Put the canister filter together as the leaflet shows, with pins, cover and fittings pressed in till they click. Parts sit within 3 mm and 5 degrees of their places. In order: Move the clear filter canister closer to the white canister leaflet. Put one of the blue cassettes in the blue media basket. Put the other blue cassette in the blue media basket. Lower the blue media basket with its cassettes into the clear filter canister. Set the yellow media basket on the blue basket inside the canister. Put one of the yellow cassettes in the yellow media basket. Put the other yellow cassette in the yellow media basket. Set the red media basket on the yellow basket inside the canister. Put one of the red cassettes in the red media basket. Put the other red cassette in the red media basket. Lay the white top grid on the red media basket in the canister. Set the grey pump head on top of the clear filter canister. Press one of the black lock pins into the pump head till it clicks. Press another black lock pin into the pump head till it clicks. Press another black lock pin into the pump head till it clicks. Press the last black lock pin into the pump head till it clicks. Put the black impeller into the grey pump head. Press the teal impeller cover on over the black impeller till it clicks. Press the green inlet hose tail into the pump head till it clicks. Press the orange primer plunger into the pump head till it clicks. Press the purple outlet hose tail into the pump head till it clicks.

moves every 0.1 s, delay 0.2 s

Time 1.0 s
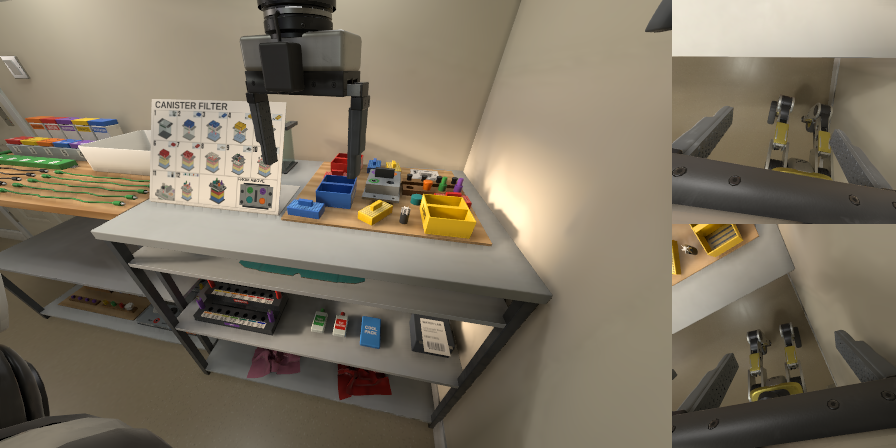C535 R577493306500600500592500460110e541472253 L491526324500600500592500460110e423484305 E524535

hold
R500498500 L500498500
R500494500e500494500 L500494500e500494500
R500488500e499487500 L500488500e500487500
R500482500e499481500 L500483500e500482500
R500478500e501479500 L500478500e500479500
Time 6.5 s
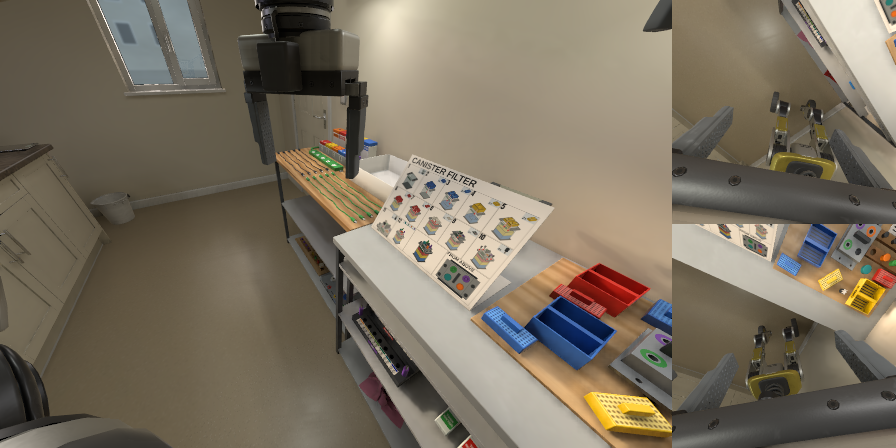C535 R577493306500600500592500460110e541472253 L491526324500600500592500460110e422484305 E524535

B519501575
B519501571
B518501566
B516501560
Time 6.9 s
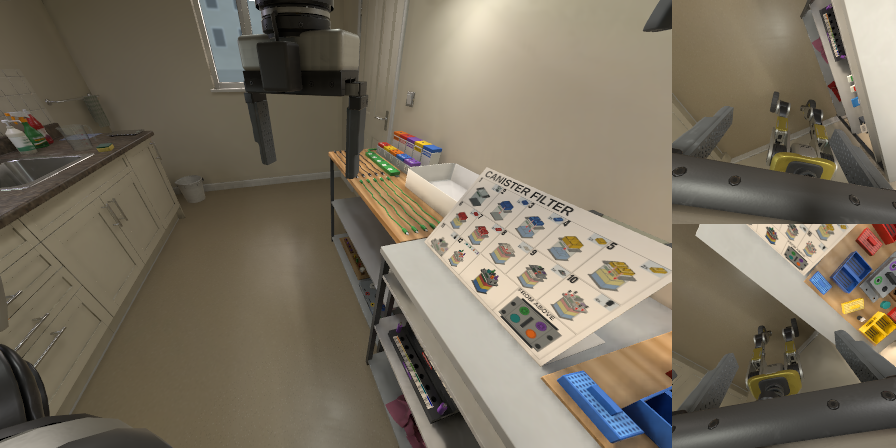C535 R577493306500600500592500460110e541472253 L491526324500600500592500460110e423484305 E524535

B514501554
B512501547
L501500500 B510500539
L501500500 B508500531
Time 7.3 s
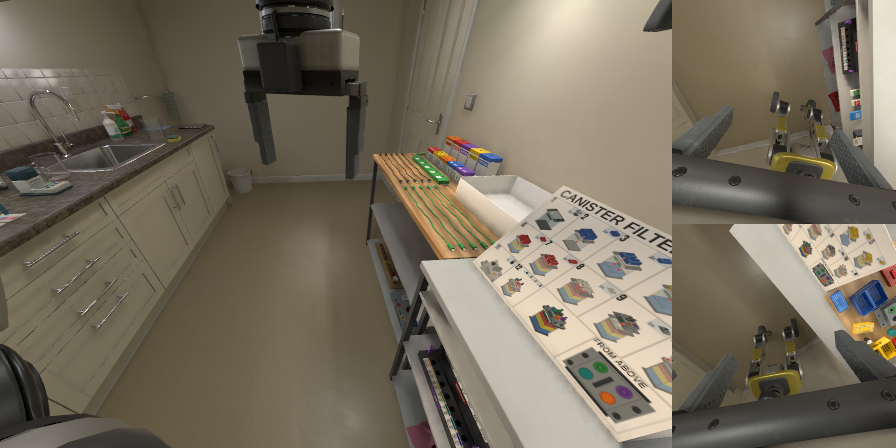C535 R577493306500600500592500460110e541472253 L491526324500600500592500460110e423484305 E524535

R501500499 B506500522
B503500513
R501500499 L501500500
B501500500
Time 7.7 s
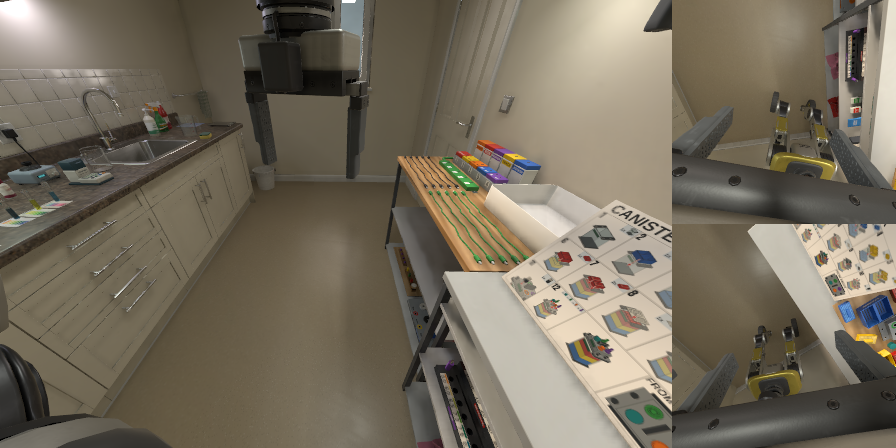C535 R577493306500600500592500460110e541472253 L491526324500600500592500460110e423484304 E524535

B502500500
L500500500 B503500501
B504500502
B505500503
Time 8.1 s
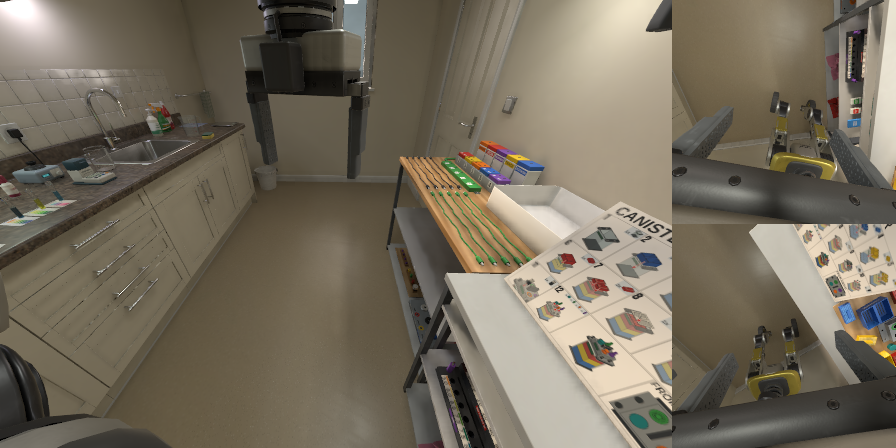C535 R577493306500600500592500460110e541472253 L491526324500600500592500460110e423484305 E524535

R500500500 B506500504
B507500504
B508500504
B509500504
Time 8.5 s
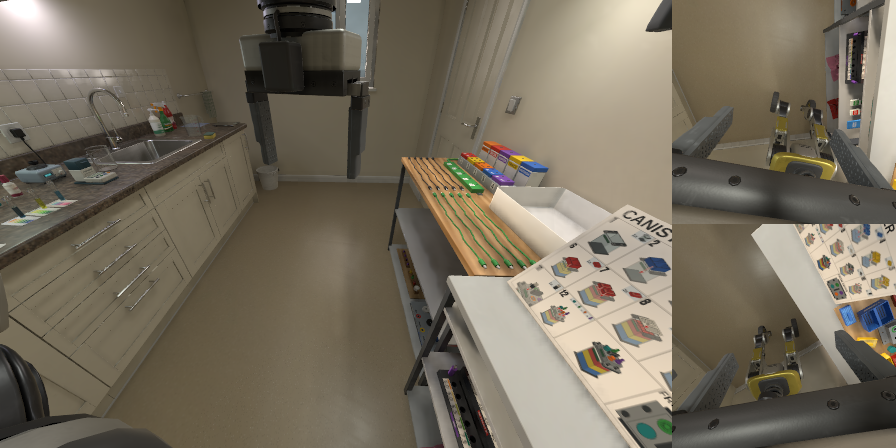C535 R577493306500600500592500460110e541472253 L491526324500600500592500460110e423484305 E524535

B509500505
B510500505
B510500505
B510500505
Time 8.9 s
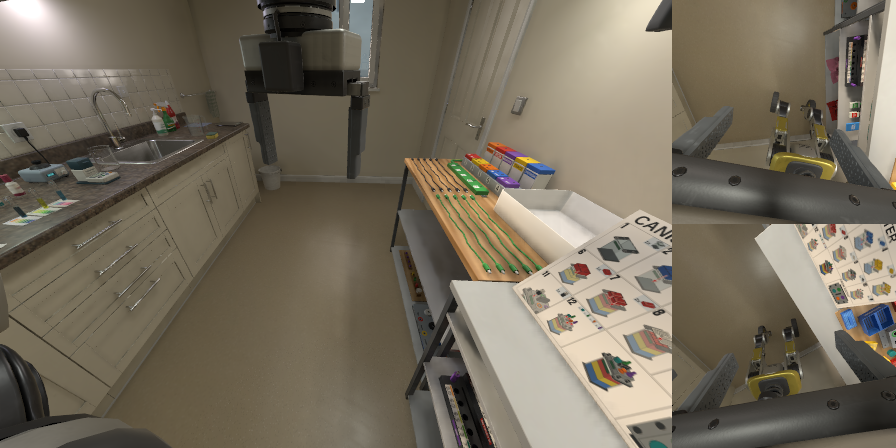C535 R577493306500600500592500460110e541472253 L491526324500600500592500460110e423484305 E524535

B510500506
B510500506
B510500505
B510500505
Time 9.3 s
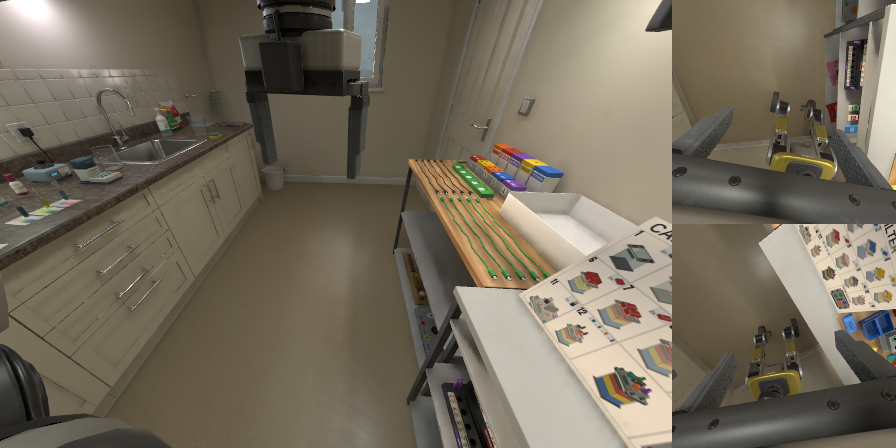C535 R577493306500600500592500460110e541472253 L491526324500600500592500460110e423484304 E524535

B510500505
B510500505
B509500505
B508500504
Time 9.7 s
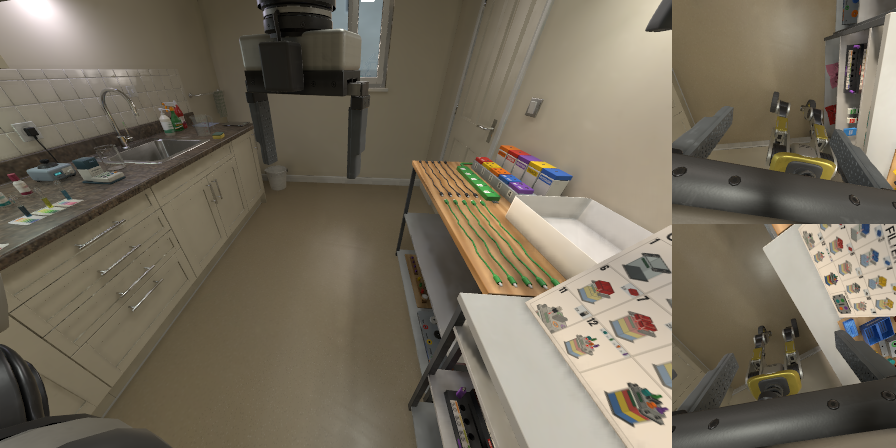C535 R577493306500600500592500460110e541472253 L491526324500600500592500460110e423484305 E524535

B507500503
B506500503
B505500503
B504500502
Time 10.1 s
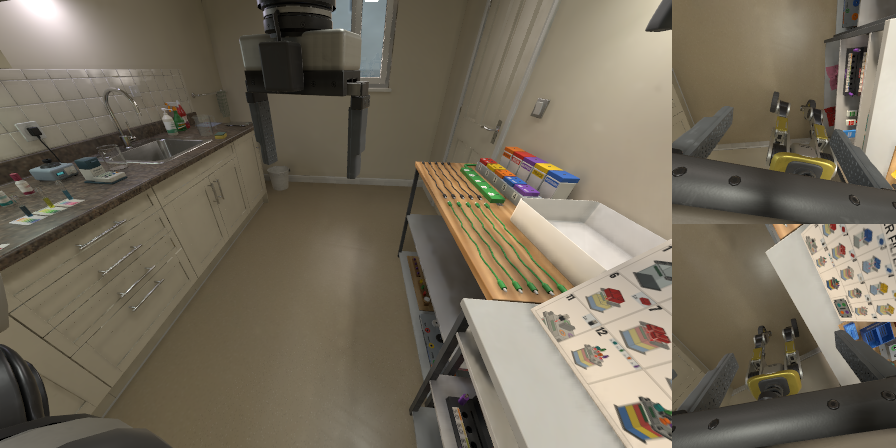C535 R577493306500600500592500460110e541472253 L491526324500600500592500460110e423484305 E524535

B503500502
hold
B501500501
hold
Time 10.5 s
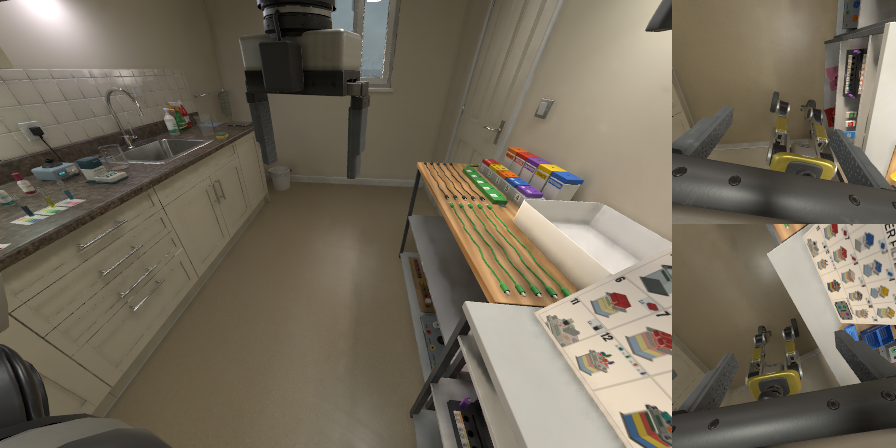C535 R577493306500600500592500460110e541472253 L491526324500600500592500460110e423484305 E524535

B501500500
B501500500
B502500501
B503500502
B504500502
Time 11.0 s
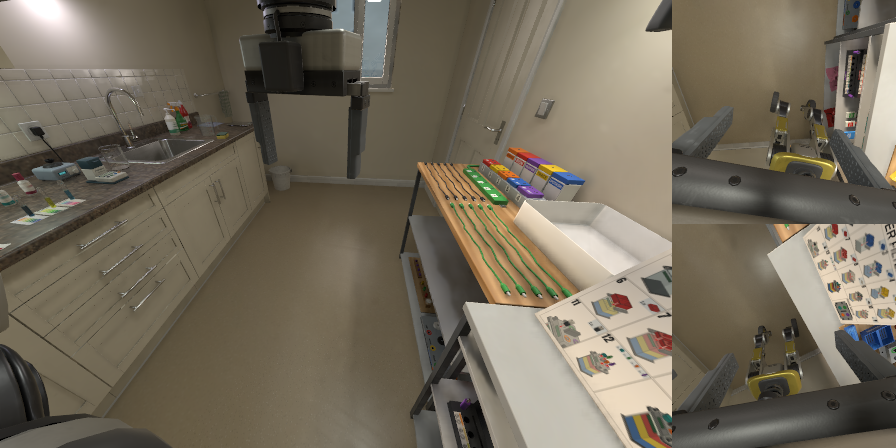C535 R577493306500600500592500460110e541472253 L491526324500600500592500460110e423484305 E524535

B504500502
B504500502
B504500502
B505500502
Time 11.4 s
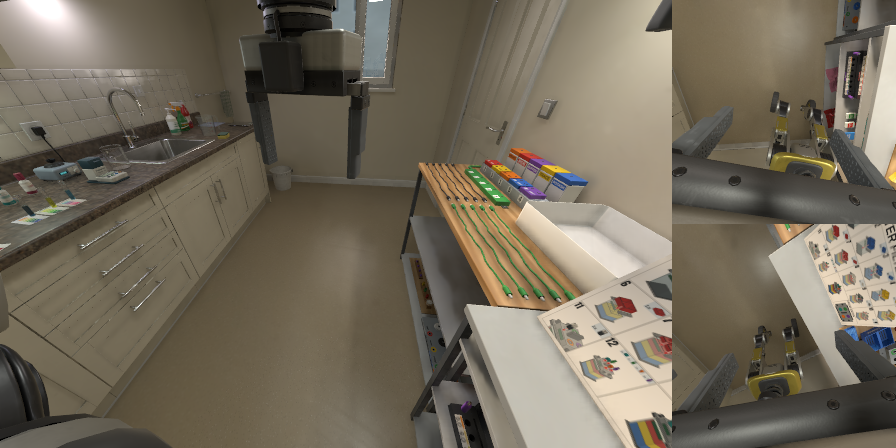C535 R577493306500600500592500460110e541472253 L491526324500600500592500460110e423484305 E524535

B505500503
B505500503
B505500503
B505500502
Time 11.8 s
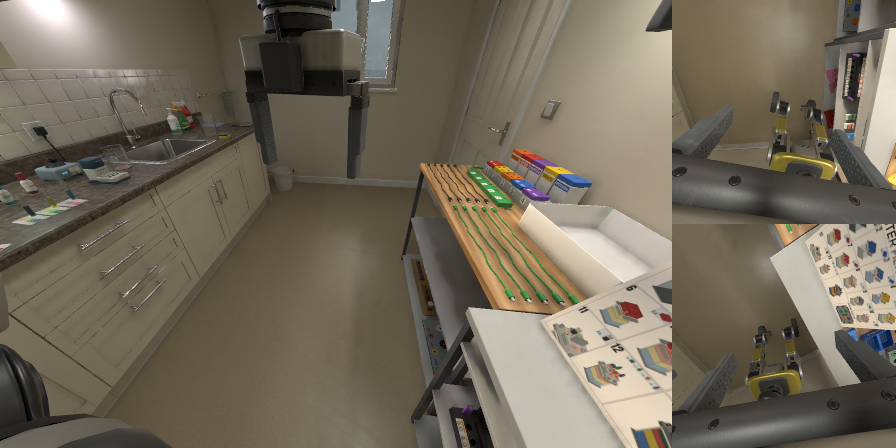C535 R577493306500600500592500460110e541472253 L491526324500600500592500460110e423484305 E524535

B505500502
B505500503
B505500503
B504500502
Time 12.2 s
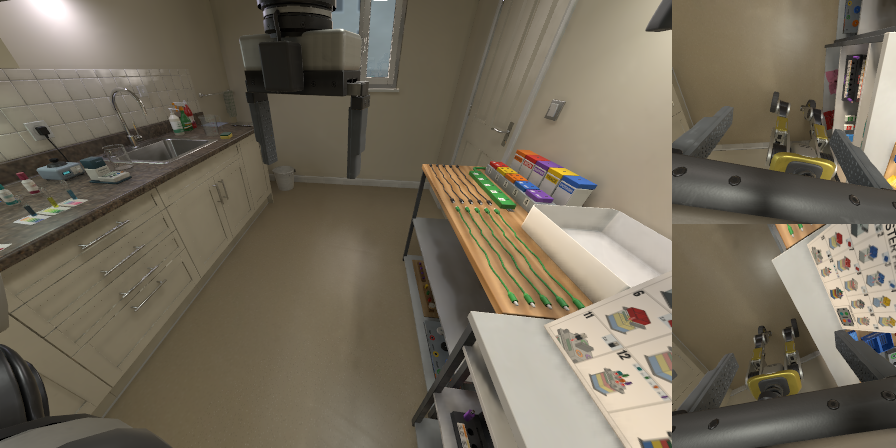C535 R577493306500600500592500460110e541472254 L491526324500600500592500460110e423484305 E524535

B503500502
B503500502
B503500501
hold
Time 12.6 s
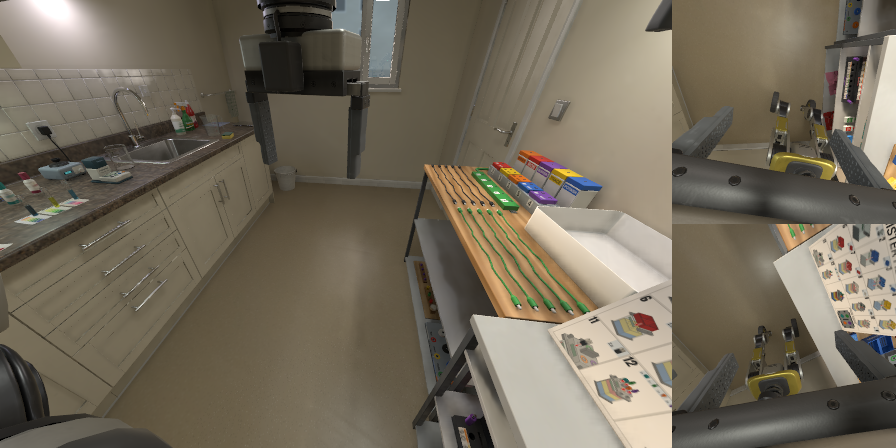C535 R577493306500600500592500460110e541472253 L491526324500600500592500460110e423484305 E524535

B501500501
hold
hold
hold
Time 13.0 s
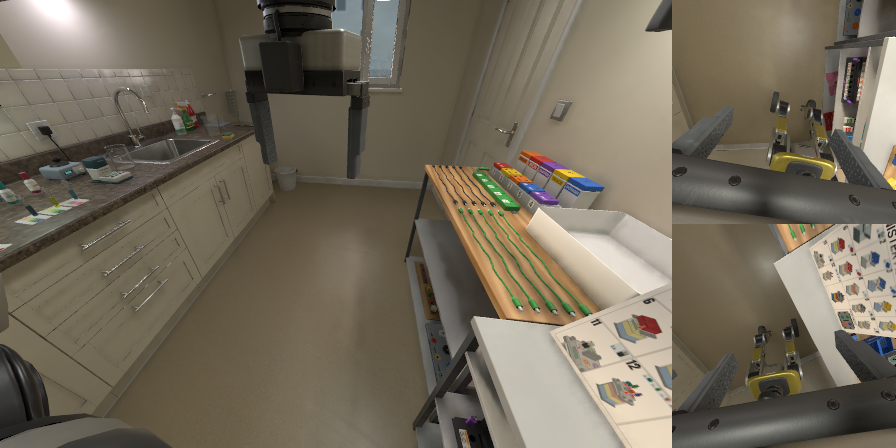C535 R577493306500600500592500460110e541472253 L491526324500600500592500460110e423484305 E524535

E497500
E480501
E453502
E430503
E426503
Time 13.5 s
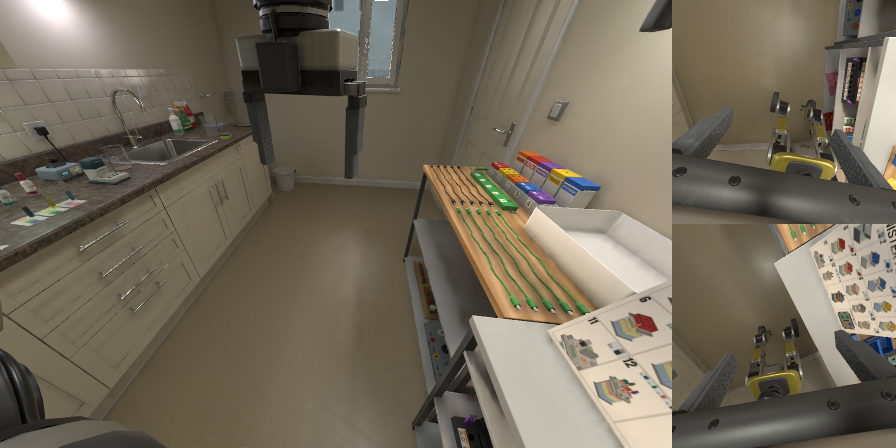C535 R574493309500600500593500464110e540472255 L487526323500600500593500464110e420484301 E521535

E444502
hold
hold
hold
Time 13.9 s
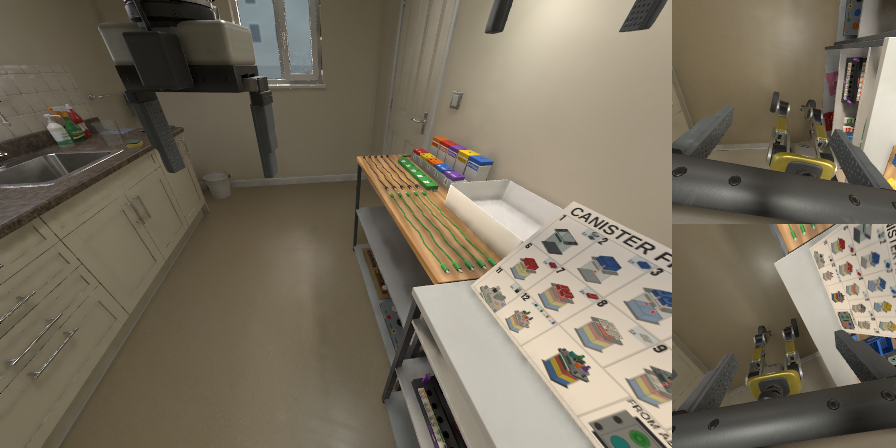C535 R548493327500600500600500493110e532472266 L461525316500600500600500493110e403484275 E504535

hold
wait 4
R501500501
R502500501501501501500
R503500502501502502500
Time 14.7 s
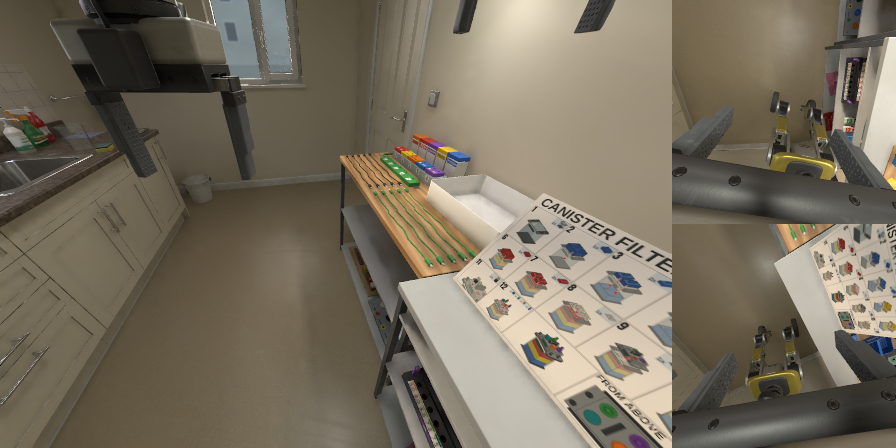C535 R547493328500600500600500495110e532472266 L460525315500600500600500495110e403484273 E503535

R504500503501502503500
R506500504501502503500e503502505
R508500505502503503500e502503506
R508500506502503504500e503502506
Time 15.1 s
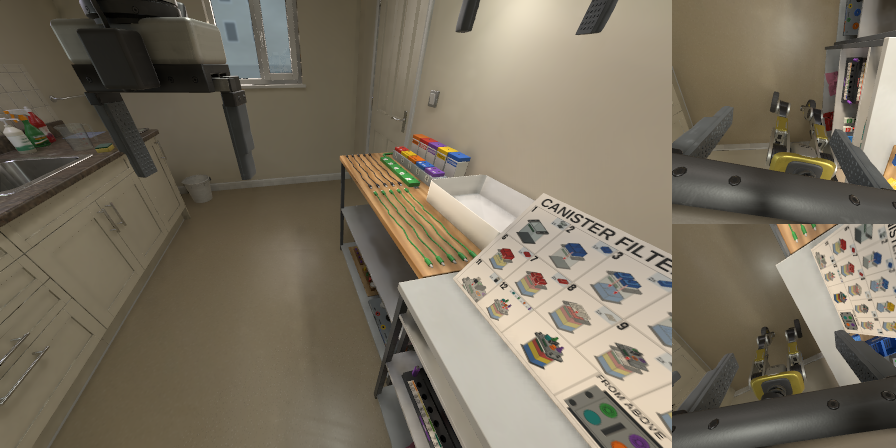C535 R548493329497600502600504492110e533472267 L460525315500600500600500495110e403484273 E503535

R509500507503504505500e505502506
R511499508504504505500e506502506
R512499508504505505500e507503507
R514499509504505505500e507503508
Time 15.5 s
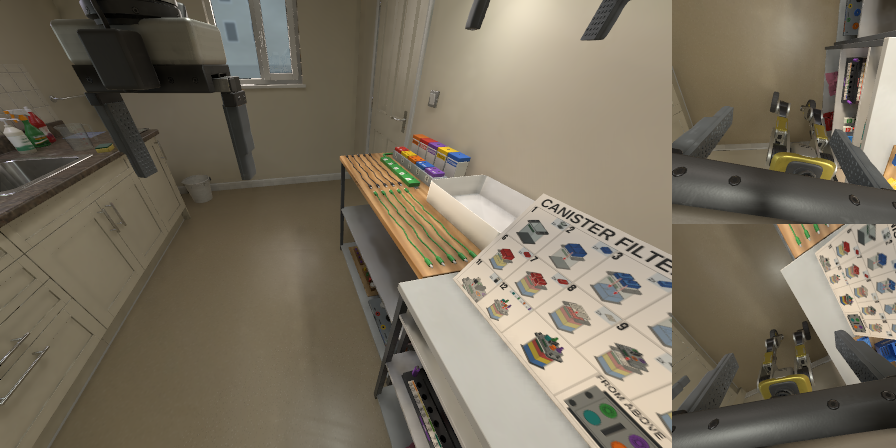C535 R552493332490599506599510487110e535473270 L460525315500600500600500495110e403484273 E503535

R515499510504506505500e508503509
R517499511505506505500e508503509
R518498511506506505500e509504509
R519498511506507505500e509505510
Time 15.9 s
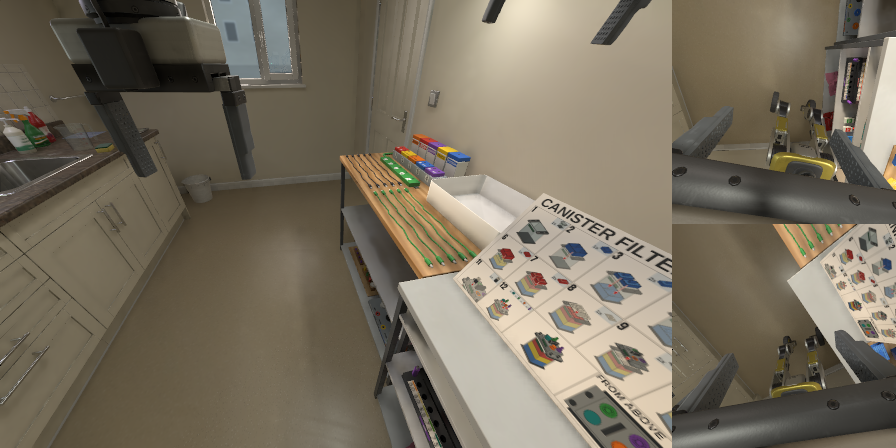C535 R559492336483598513596519480110e539475274 L460525315500600500600500495110e403483273 E503535

R521497511507507504500e509506511
R522496511507507504500e510507511
R523496512508507503500e511507511
R524496512508507502500e511508511
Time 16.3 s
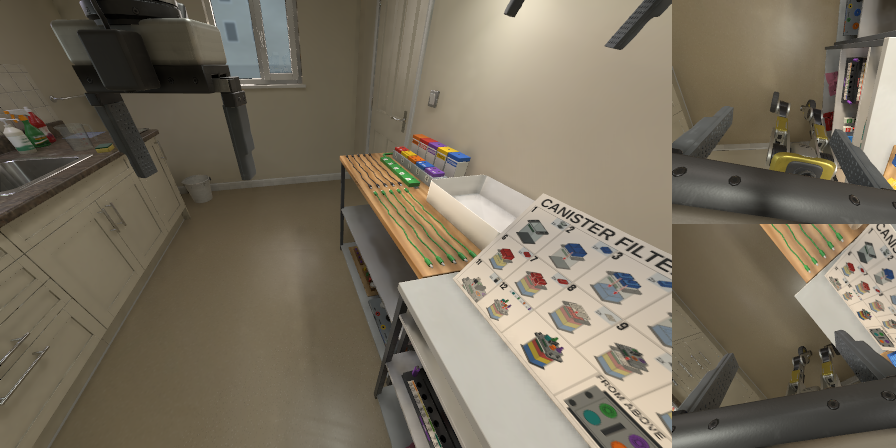C535 R568491341479594525592528472110e543477279 L460526315500600500600500495110e403484273 E503535

R525495511509507502500e511508512
R525494511509507501500e511509512
R525493511509506500500e512510512
R524493511509506498500e512511512
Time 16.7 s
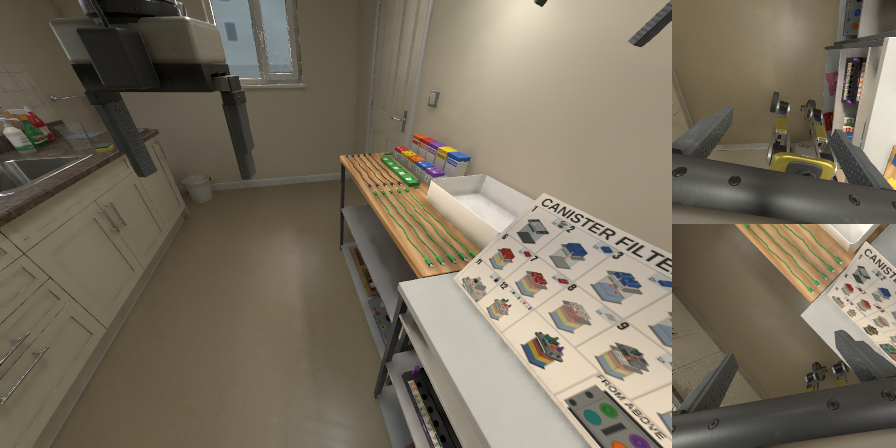C535 R578489346478590539587535467110e548481284 L460525315500600500600500495110e403484273 E503535

R524493511509506497500e511512512
R522492511509505496500e512513512
R521492511509504495500e512513512
R519493511508503494500e512514511
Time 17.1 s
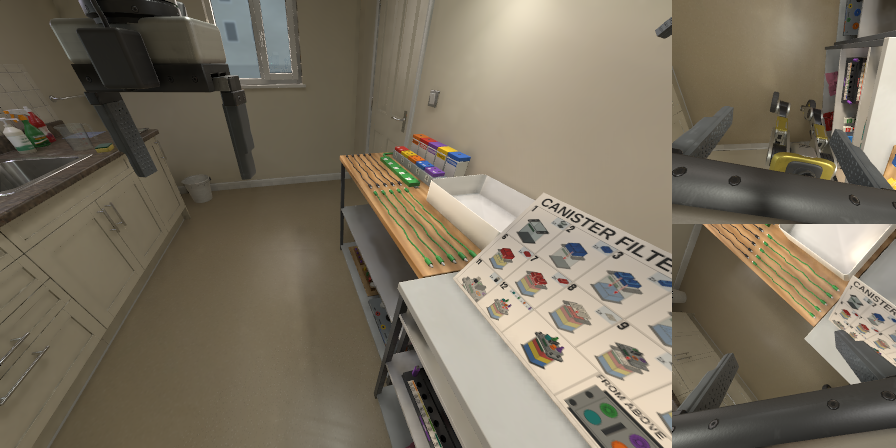C535 R589485351485584552585537464110e554486289 L460525315500600500600500495110e403484273 E503535

R515494511507502493500e512515511
R512495512506500491500e512517511
R508496514506499490500e511517511
R505497514505498490500e511518510
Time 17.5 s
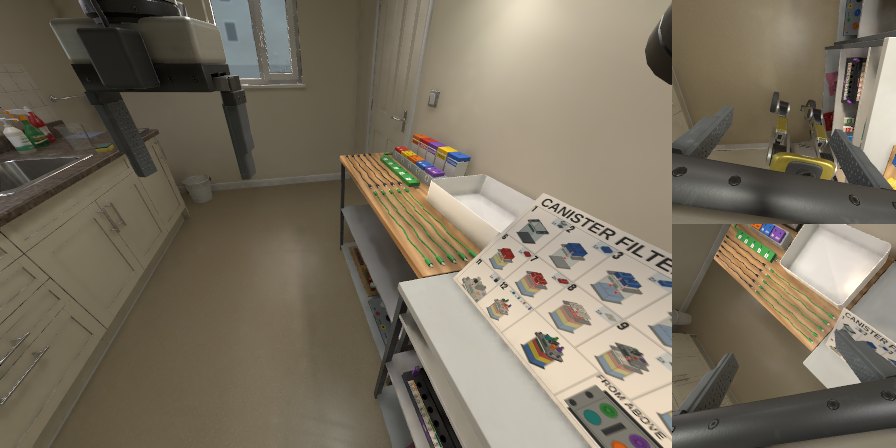C535 R597482356496578562588533465110e559492294 L460525315500600500600500495110e403483273 E503535

R500496514505496491500e513517509
R495492513507494492500e512514507
R490485510509491494500e513510503
R485479505510489497500e515505500
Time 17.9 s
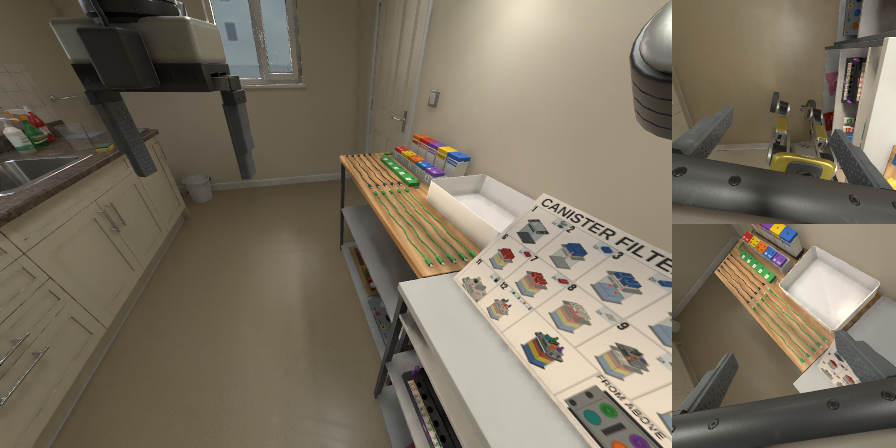C535 R598481362504573568593522471110e564500298 L460525315500600500600500495110e403484273 E503535

R481477501510488498500e515503500
R479478499509486498500e515502498
R477480497508486497500e515500497
R478481494507487496500e515500496
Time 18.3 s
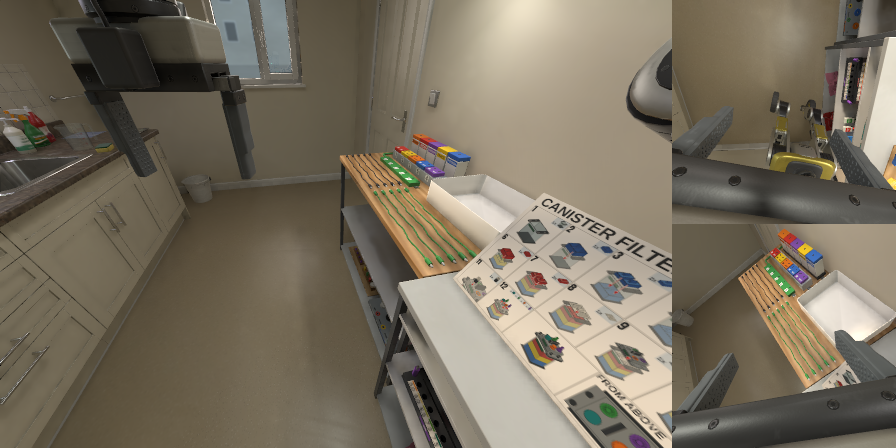C535 R591472364496563578598519490110e571501297 L460525315500600500600500495110e403484273 E503535

R483481489506489493500e519497494
R491481486504493490500e521494490
R499484485503497488500e521493488
R503488486502500487500e520493488
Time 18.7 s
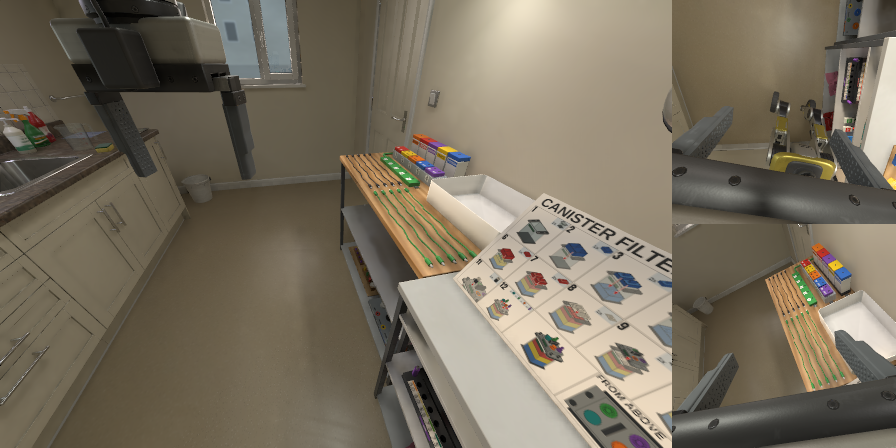C535 R583463360488556582599510508110e579500294 L460525315500600500600500495110e403483273 E503535

R504494488500501488500e520494488
R504499490498500489500e519494487
R506505492496500489500e519495486
R508510494495501490500e519496486
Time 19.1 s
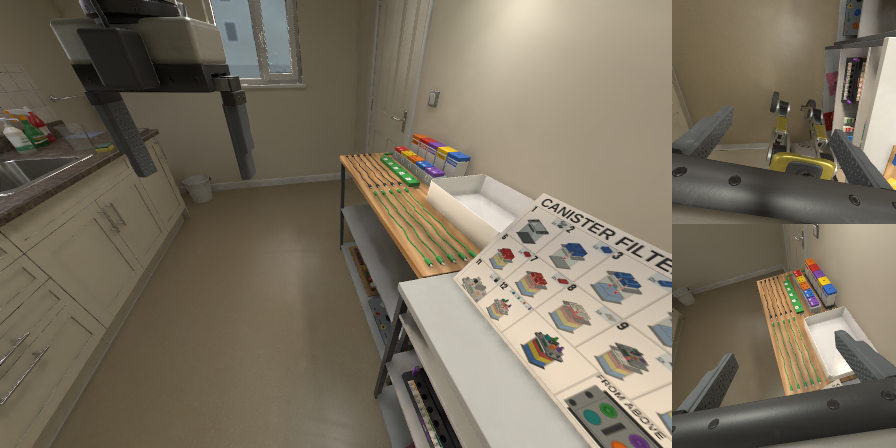C535 R584459354500557582599489508110e587498289 L460525315500600500600500495110e403484273 E503535

R509514495494501491500e518498486
R511519496492501492500e517499486
R513523496490501494500e517499486
R514526496490501496500e517500486
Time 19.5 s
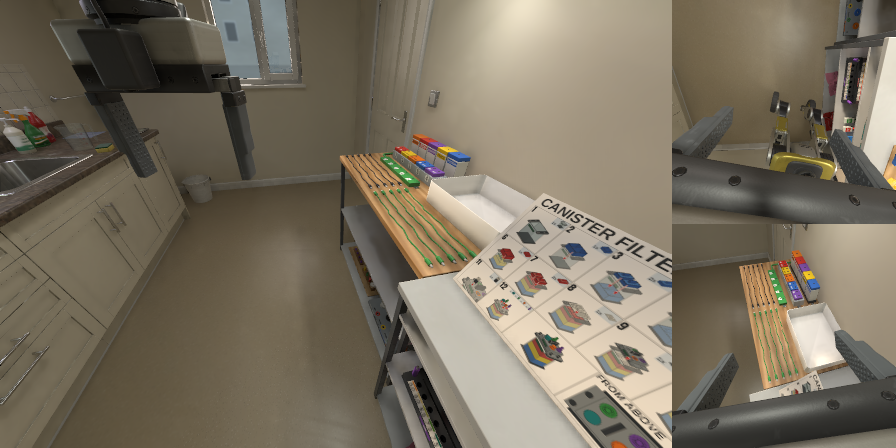C535 R588464352509563577597476508110e595496283 L460525315500600500600500495110e403483273 E503535

R516529495489501497500e516501486
R517531494488502498500e515502487
R517532494488502499500e514501487
R518533493488502500500e514503486
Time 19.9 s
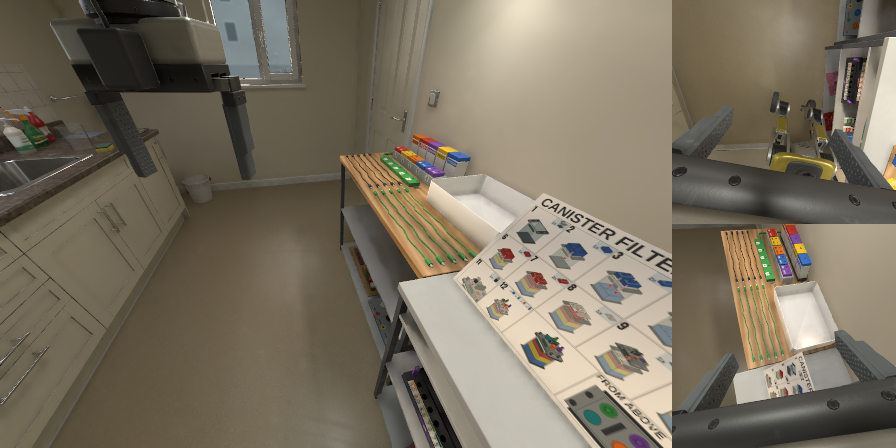C535 R594476350514574566595472511110e603497277 L460525315500600500600500495110e403483273 E503535

R519534491488502501500e514504487
R518534490488502502500e513504487
R517534490488502503500e511505489
R517535490488502503500e510505490
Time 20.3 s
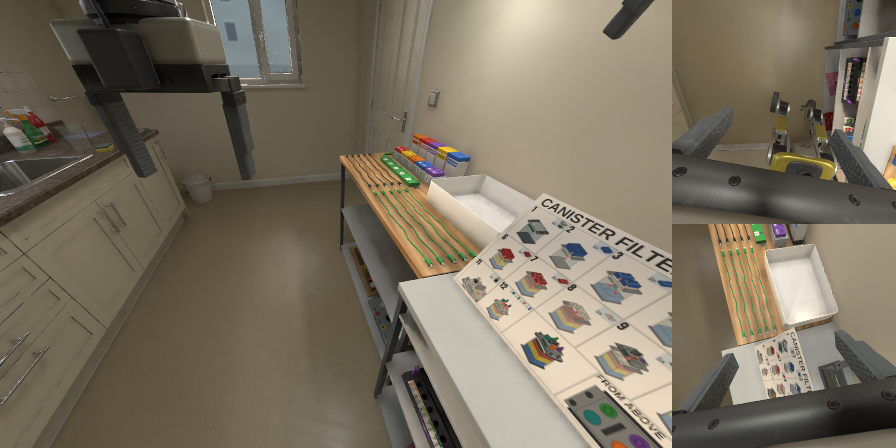C535 R602492346516584551596474513110e609498271 L460525315500600500600500495110e403484273 E503535

R516535489488501503500e510505489
R516534488489501503500e510506490
R515533488489500503500e509507491
R514533489489499503500e507505493
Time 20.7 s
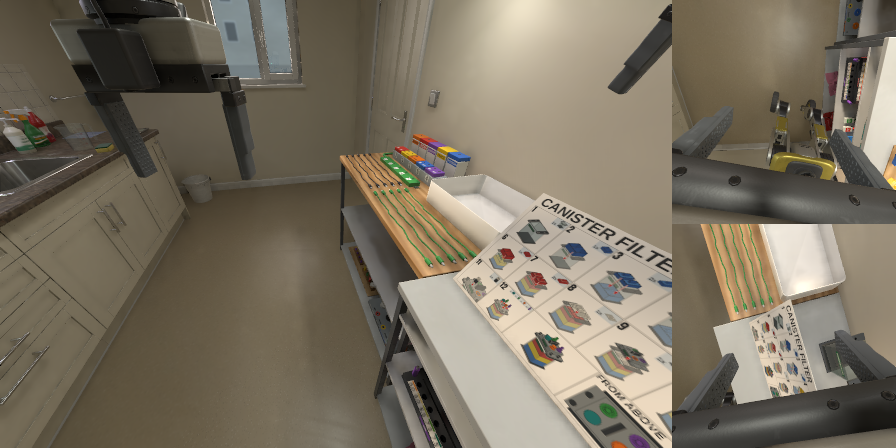C535 R610507342513593535597481514110e614501266 L460525315500600500600500495110e403484273 E503535

R513531489490499503500e507506493
R512529488491499503500e507507494
R511527488491499503500e506506495
R509525489492499503500e505505496
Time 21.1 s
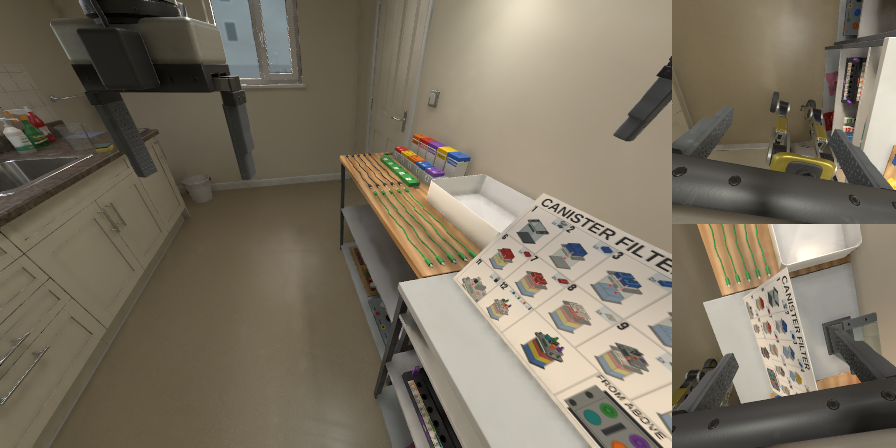C535 R616521337508598520598488518110e617504263 L460525315500600500600500495110e403484273 E503535

R508522490493499503500e504504496
R507519491494499502500e503503496
R506516492495499502500e503503497
R505514492495500502500e503504497
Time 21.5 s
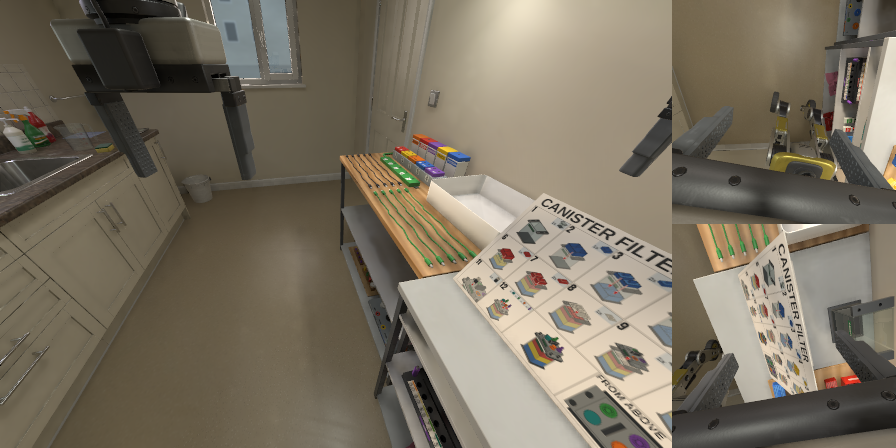C535 R620532332504600508598495521110e619506261 L460525315500600500600500495110e403484273 E503535

R504512493496500502500e502502498
R502509495497499502500
R501505497
R501503498499500500500
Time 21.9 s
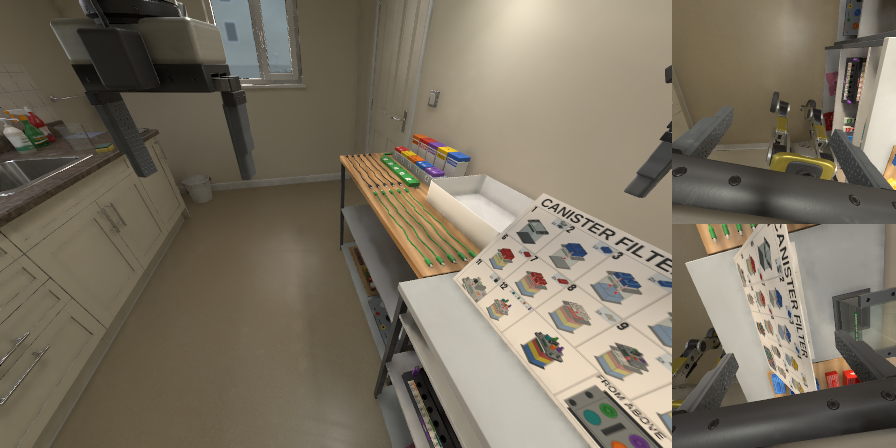C535 R622538329501600501598499521110e620507260 L460525315500600500600500495110e403484273 E503535

hold
hold
hold
E494501
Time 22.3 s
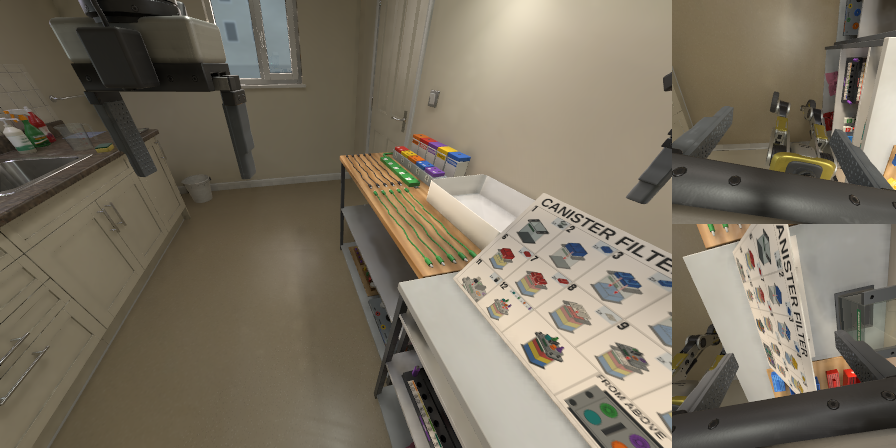C535 R622539328500600500598500522110e620507260 L460525315500600500600500495110e403483273 E503535

E474501
E443503
E409504
E382505
E366506
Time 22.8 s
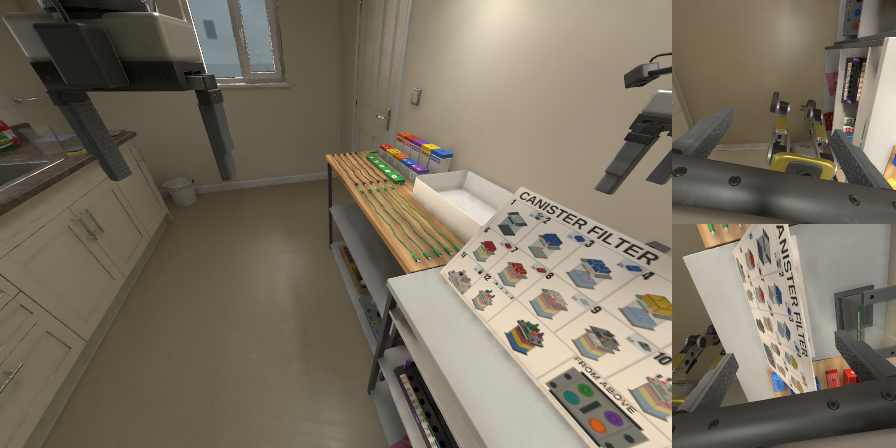C536 R607539345500600500593500536110e615507277 L449525308500600500600500509110e398483259 E495536

E364506
E376505
E401504
E436502
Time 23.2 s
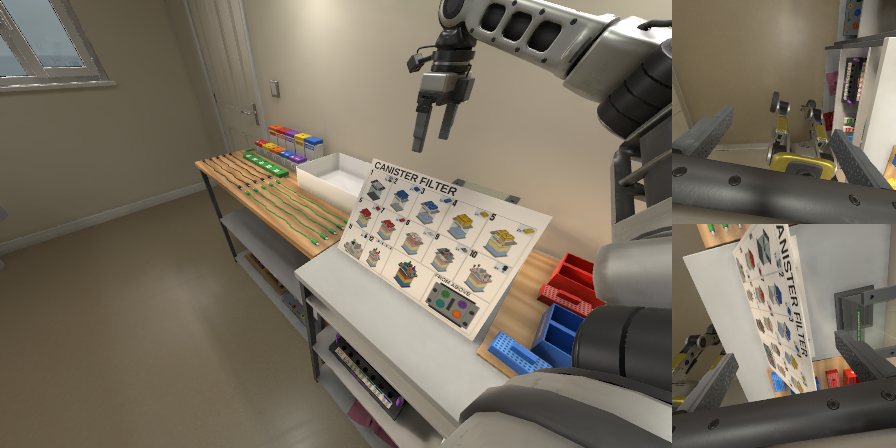C537 R530538385500600500559500580110e573507332 L416525269500600500579500561110e400483199 E463537

hold
hold
hold
hold
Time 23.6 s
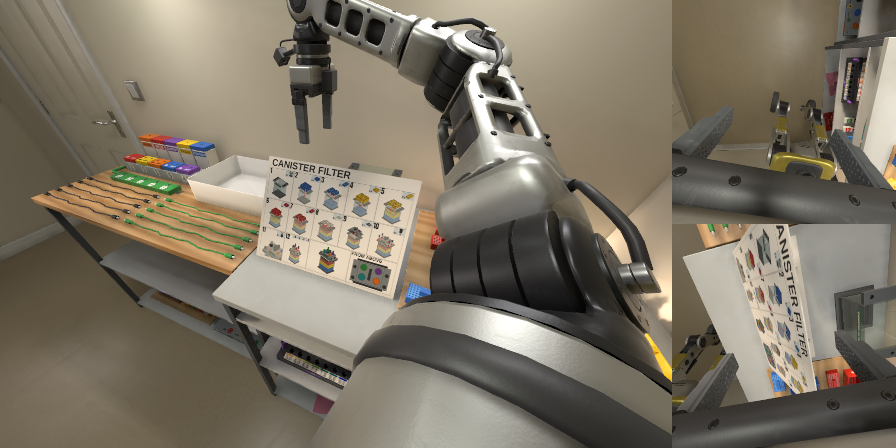C538 R486538387500600500535500594110e542507348 L409524244500600500559500581110e413483173 E446538

hold
hold
R503502506500500500460
R506505514500500500460
R512508527499500500460
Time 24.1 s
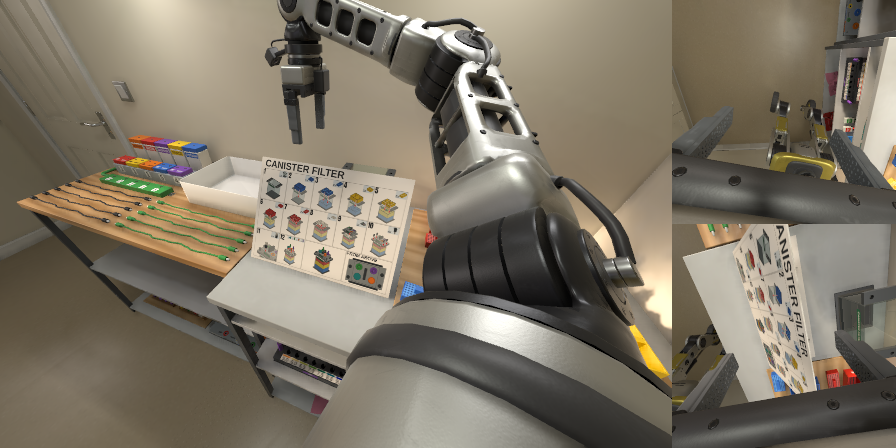C538 R486538388500600500534500594108e541507348 L409524243500600500558500581110e413483172 E446538

R518511538500500500460
R524516544500500500460
R529522546500500500488
R533529543
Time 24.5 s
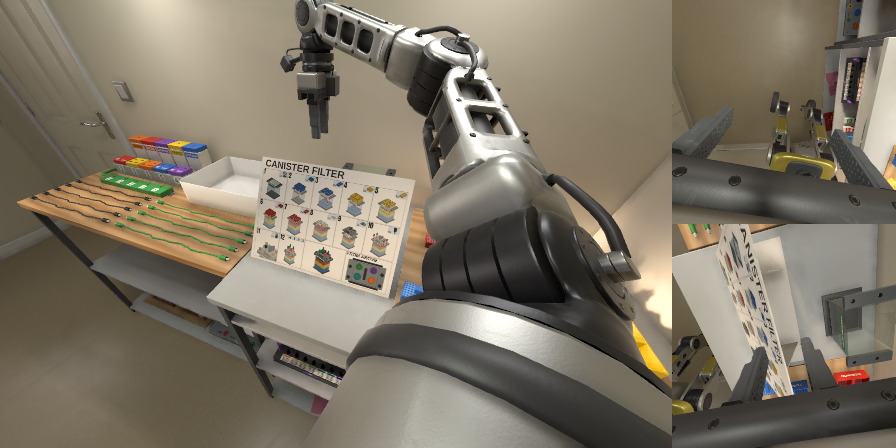C538 R493543403500600499534501594028e537509350 L409524243500600500558500581110e413483172 E446538

R536534536
R538540527
R538544518e514517504
R534543510
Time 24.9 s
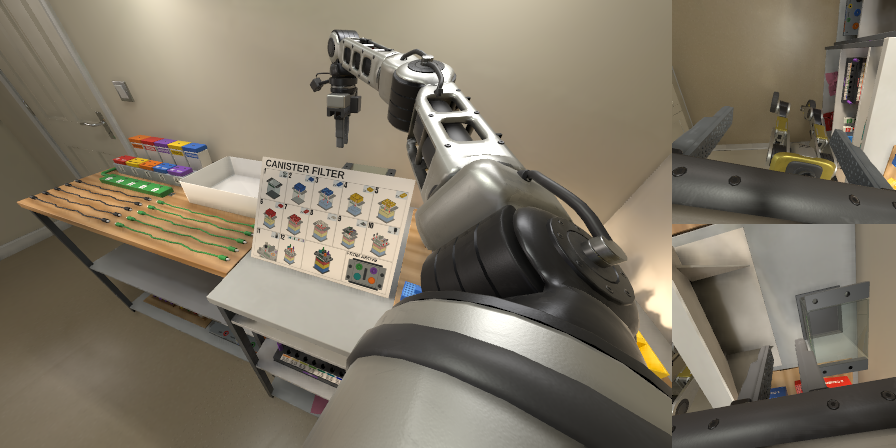C538 R508558418500600499534501594026e532516352 L409524243500600500558500581110e413483172 E446538

R528539504
R518529501
R509518500
R502508500
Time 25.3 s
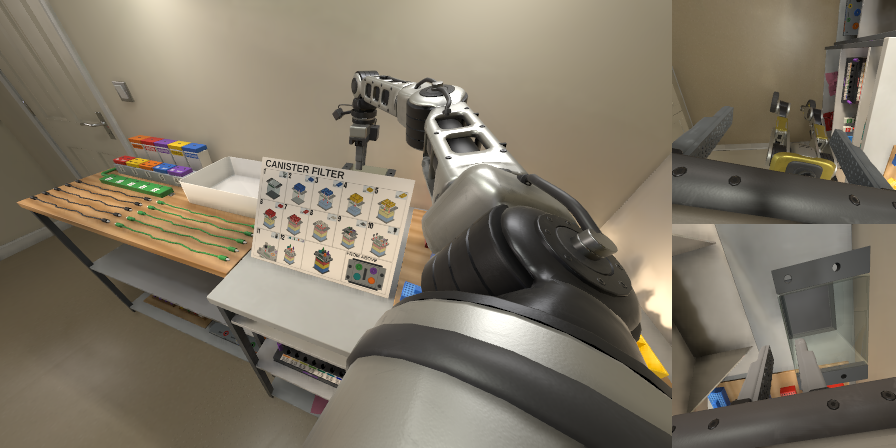C538 R521575421500600499534501594026e541523352 L409525243500600500558500581110e413483172 E446538

hold
hold
hold
R500503500
R501508500
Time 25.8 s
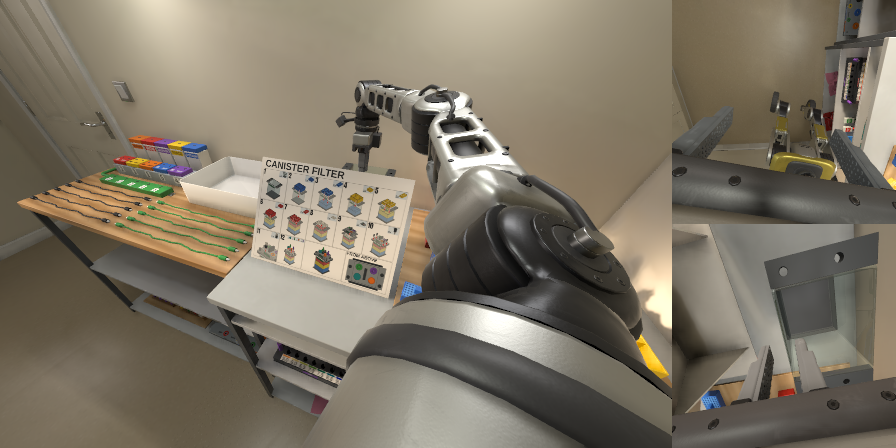C538 R521577421500600500534500594026e542524352 L409525243500600500558500581110e413483172 E446538

R501514500
R501519500
R501520501
R501520501
